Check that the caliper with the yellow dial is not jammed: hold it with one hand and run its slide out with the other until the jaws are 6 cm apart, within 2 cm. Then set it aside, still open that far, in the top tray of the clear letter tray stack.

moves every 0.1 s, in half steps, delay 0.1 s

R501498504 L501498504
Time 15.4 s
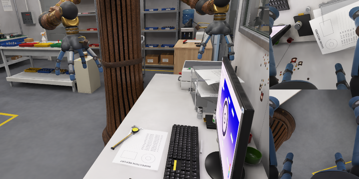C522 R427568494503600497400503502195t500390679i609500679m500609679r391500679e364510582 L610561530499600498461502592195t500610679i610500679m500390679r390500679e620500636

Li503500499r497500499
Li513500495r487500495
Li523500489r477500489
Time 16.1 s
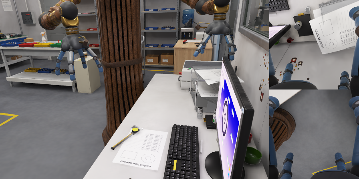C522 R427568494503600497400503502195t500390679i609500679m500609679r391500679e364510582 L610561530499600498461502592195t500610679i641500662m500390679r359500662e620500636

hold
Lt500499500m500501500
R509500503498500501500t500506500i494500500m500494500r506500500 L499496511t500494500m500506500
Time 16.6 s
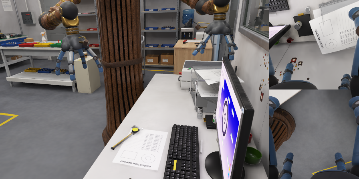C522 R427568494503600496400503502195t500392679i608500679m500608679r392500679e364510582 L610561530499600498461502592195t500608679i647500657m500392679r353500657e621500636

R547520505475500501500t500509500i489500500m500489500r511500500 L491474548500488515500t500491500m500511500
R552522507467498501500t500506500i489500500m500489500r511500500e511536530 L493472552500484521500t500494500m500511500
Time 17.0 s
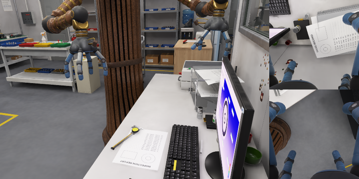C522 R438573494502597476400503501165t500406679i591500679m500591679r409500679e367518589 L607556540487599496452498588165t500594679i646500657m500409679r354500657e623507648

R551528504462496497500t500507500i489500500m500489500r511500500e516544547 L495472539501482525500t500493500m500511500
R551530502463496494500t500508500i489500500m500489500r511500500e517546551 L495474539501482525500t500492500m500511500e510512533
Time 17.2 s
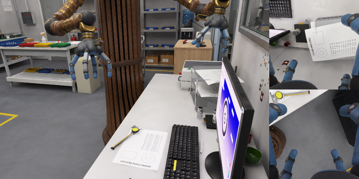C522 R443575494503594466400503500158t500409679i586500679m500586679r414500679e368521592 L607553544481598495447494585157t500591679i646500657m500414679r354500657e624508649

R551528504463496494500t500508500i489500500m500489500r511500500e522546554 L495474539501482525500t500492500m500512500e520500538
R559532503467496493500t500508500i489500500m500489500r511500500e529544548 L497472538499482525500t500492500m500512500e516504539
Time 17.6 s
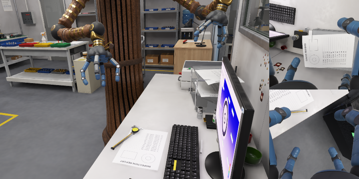C522 R455582492508582443400507496135t500418679i573500679m500573679r427500679e372531603 L605547551464593490437484576134t500582679i646500657m500428679r354500657e626511659

R583556498500492494500t500509500i488500500m500488500r512500500e556528479 L496474537499484525500t500492500m500512500e510506541
R574554497514494498500t500509500i488500500m500488500r512500500e557514454 L495476533499484525500t500492500m500512500
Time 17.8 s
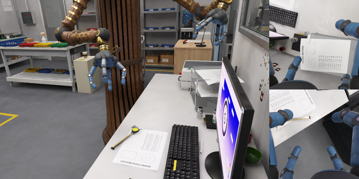C522 R464587492511578438401509493122t500424679i566500679m500566679r434500679e377535605 L604544556457589487434479572121t500576679i646500657m500435679r354500657e628512665

R559546495526494503500t500511500i487500500m500487500r513500500e554500430 L493476531501482525500t500489500m500512500
R547540497533494505500t500512500i487500500m500487500r513500500e552488416 L493478531500482523500t500489500m500513500
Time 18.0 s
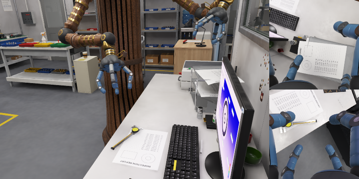C522 R473594492513581443401510491109t500430679i559500679m500559679r441500679e383536600 L603541559450585483431473567109t500571679i646500657m500442679r354500657e628514670

R541534496535496506500t500512500i487500500m500487500r513500500e555480413 L492480529499482523500t500488500m500513500
R539534497536496508500t500513500i487500500m500487500r513500500e561474411 L491482528499482525500t500487500m500513500
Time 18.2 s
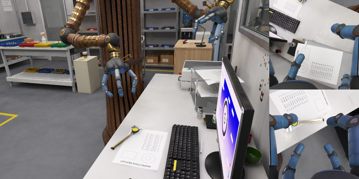C522 R478599491512588454401509490094t500437679i551500679m500551679r449500679e389535591 L603539562444580479429467562095t500564679i646500657m500450679r354500657e626518674

R539534497536496510500t500513499i493500499m500493499r506500499e566470412 L491486526499482525500t500487500m500513500
R536534496534496511500t500513499i494500499m500494499r506500499e571468416 L492490523499484523500t500487500m500513500
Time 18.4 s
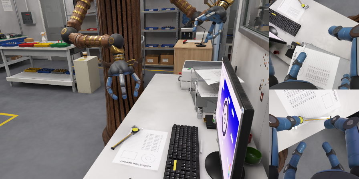C522 R484604491509595470401506490075t500447679i542500679m500542679r458500679e399531577 L601536565437573473428459556075t500554679i646500657m500459679r354500657e622524680

R532536497534498511500t500513500i496500500m500496500r504500500e575466423 L489494520499484523500t500487500m500513500
R530538497530498510500t500502499i494500498m500494498r506500498e578468433 L488496516500484523500t500487499m500506499
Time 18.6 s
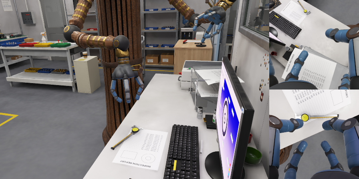C522 R487608491506598480401504489067t500454679i540500679m500540679r460500679e403529573 L601535567434569470428454552063t500548679i646500657m500465679r354500657e620526682

R530542497523498508500t500510496i480500493m500480493r520500493e580472445 L487502512499484519500t500487499m500507499
R523538500516500504500t500504500i499500500m500499500r501500500 L483508507498490515500t500487500
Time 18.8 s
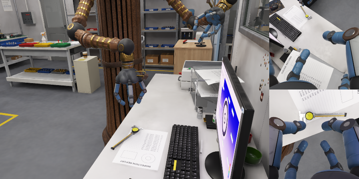C522 R490612491502600493401501489058t500460679i537500679m500537679r463500679e411526565 L599535568430563465429448547049t500540679i646500657m500471679r354500657e616530685

R513528500t500508498i493500497m500493497r507500497 L482512503498496509500m500501500
R505516503500500500500t500514495i485500493m500485493r515500493 L486508502501498504500t500494497i498500502m500512495r502500502
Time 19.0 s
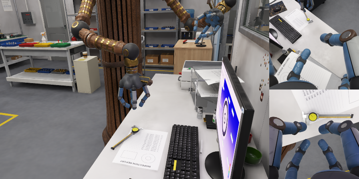C522 R493617491500600500401500489043t500464676i527500675m500527675r473500675e419524561 L598536569428558461430444544038t500532679i646500657m500474679r354500657e612533687

Rt500498501i504500502m500504502r496500502 Lt500498500i499500500m500501500r501500500
Ri511500505m500511505r489500505 Lt500495498i499500501m500505498r501500501
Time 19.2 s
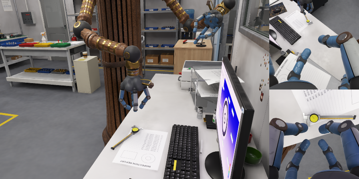C522 R494619491500600500401500489029t500472674i521500672m500521672r478500672e420524561 L596537569428557461431442544027t500526677i646500658m500479677r354500658e610535687

Lt500489496i497500502m500511494r503500502
Lt500500501i503500497m500496502r497500497
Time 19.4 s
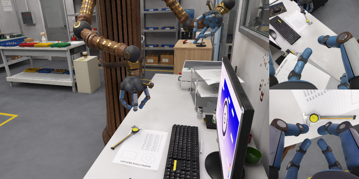C522 R494619491500600500401500489043t500466677i529500676m500529676r471500676e420524561 L596537569428557461431442544027t500525678i643500660m500479677r357500660e610535687

Rt500500501 Lt500503502
hold
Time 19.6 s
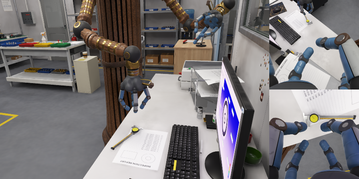C522 R494619491500600500401500489052t500463678i535500679m500535679r464500679e420524561 L596537569428557461431442544015t500519676i643500660m500485674r357500660e611534687

Ri501500500m500501500 L497498503t500502501
Lm500499500
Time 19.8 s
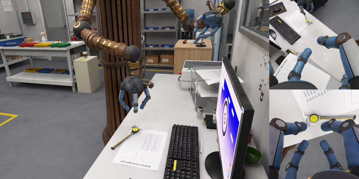C522 R494619491500600500401500489053t500463679i536500679m500536679r464500679e420524561 L596537569428557461431442544029t500524678i646500658m500476679r354500658e611534687

hold
hold
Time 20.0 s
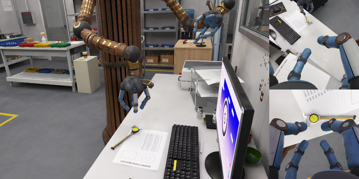C522 R494619491500600500401500489053t500464679i537500679m500537679r464500679e420524561 L596537569428557461431442544030t500525679i646500658m500475679r354500658e610535687

L499500502
R499508502e507506494 L499508502e503508497
R499524502e507522494 L499524502e503524497
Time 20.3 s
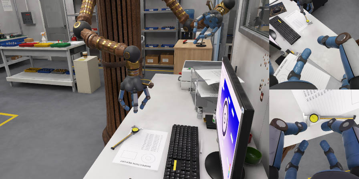C522 R494619491500600500401500489053t500464679i537500679m500537679r464500679e420524561 L596537569428557461431442544030t500525679i646500658m500475679r354500658e610535687

R499538502e508536498 L499538502e503536497
R499548502e510540499 L498548501e499540496
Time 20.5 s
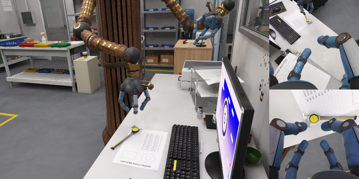C522 R494622491500600500401500489053t500464679i537500679m500537679r464500679e420527561 L596540569428557461431442544030t500525679i646500658m500475679r354500658e610537687

R499548502e512540499 L498548501e499540496
R499540502e510538497 L499540502e501538498
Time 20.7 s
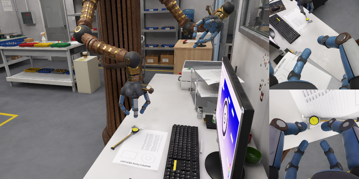C522 R494628491500600500401500489053t500464679i537500679m500537679r464500679e421531561 L596545569428557461431442544030t500525679i646500658m500475679r354500658e610542687

R498536501e507536496 L499536504e503536497
R498534501e505536494 L499534502e505536496
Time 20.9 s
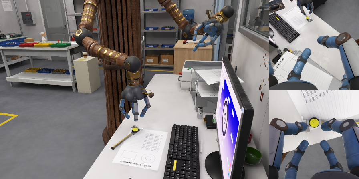C522 R494633491500600500401500489053t500464679i537500679m500537679r464500679e421536561 L596550569428557461431442544030t500525679i646500658m500475679r354500658e610547687

R499528502e502536493 L499530502e509534495
R499516502e503524495 L499516502e509522495
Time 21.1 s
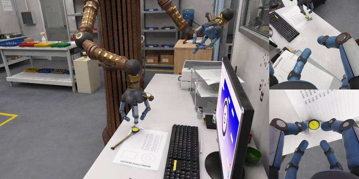C522 R494637491500600500401500489053t500464679i537500679m500537679r464500679e421540561 L596555569428557461431442544030t500525679i646500658m500475679r354500658e610551687

hold
hold
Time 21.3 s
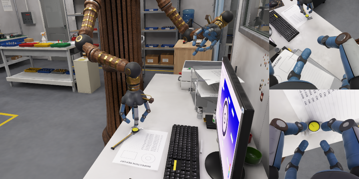C522 R494639491500600500401500489053t500464679i537500679m500537679r464500679e420544561 L596557569428557461431442544030t500525679i646500658m500475679r354500658e611554687

hold
hold
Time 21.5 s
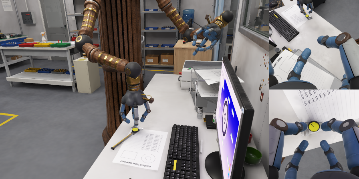C522 R494639491500600500401500489053t500464679i537500679m500537679r464500679e420544561 L596557569428557461431442544030t500525679i646500658m500475679r354500658e611554687

L498500501
R498512501
